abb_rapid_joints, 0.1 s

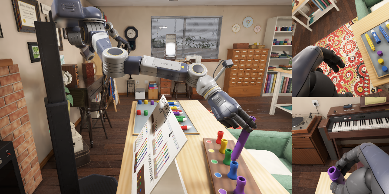R joints 87 68 -82 46 18 -47 130, 370 -854 250, 57 -44 -69, -64 -77 -4, 17, tips 16 28 124, 24 59 126, 6 61 125, -10 43 56, -22 42 51. L joints 61 68 -49 115 69 -100 16, 444 247 428, 0 0 -100, -94 34 0, 50, tips 15 -14 124, 24 -80 126, 6 -79 125, -10 -40 66, -21 -39 60. Torso joints 777. Base. Camera -167 -1124 496, 49 82 -29, 86 -51 -1
T_ROB_R: MoveAbsJ [86.5,68.2,-82.2,45.5,18.3,-47.5,130.3], vmax, fine, tool0;
T_ROB_R: g_MoveTo 16.8;
T_ROB_R: Set_thumb [15.5,27.9,124.3];
T_ROB_R: Set_index [24.0,58.7,126.0];
T_ROB_R: Set_middle [6.2,60.6,125.1];
T_ROB_R: Set_ring [-9.9,43.0,56.1];
T_ROB_R: Set_little [-22.0,42.1,50.9];
T_ROB_L: MoveAbsJ [61.5,67.6,-49.1,115.0,69.3,-99.8,15.7], vmax, fine, tool0;
T_ROB_L: g_MoveTo 49.9;
T_ROB_L: Set_thumb [15.2,-14.4,124.1];
T_ROB_L: Set_index [24.1,-79.7,125.8];
T_ROB_L: Set_middle [6.4,-78.9,125.4];
T_ROB_L: Set_ring [-9.9,-40.2,66.4];
T_ROB_L: Set_little [-21.0,-38.8,59.9];
Set_torso [776.5];
Set_base [0.0,0.0,0.0];

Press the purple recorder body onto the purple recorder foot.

T_ROB_R: MoveAbsJ [82.7,70.2,-80.6,31.5,24.3,-38.5,123.3], vmax, fine, tool0;
T_ROB_R: g_MoveTo 2.3;
T_ROB_R: Set_thumb [18.2,53.9,115.3];
T_ROB_R: Set_index [21.2,44.4,120.7];
T_ROB_R: Set_middle [5.1,49.2,120.1];
T_ROB_R: Set_ring [-10.0,43.2,56.0];
T_ROB_R: Set_little [-21.6,42.1,50.8];
T_ROB_L: MoveAbsJ [61.5,67.6,-49.2,115.0,69.2,-99.8,15.6], vmax, fine, tool0;
T_ROB_L: g_MoveTo 49.5;
T_ROB_L: Set_thumb [15.4,-14.7,124.1];
T_ROB_L: Set_middle [6.4,-78.7,125.3];
T_ROB_L: Set_ring [-10.0,-40.0,65.9];
T_ROB_L: Set_little [-20.8,-38.7,60.0];
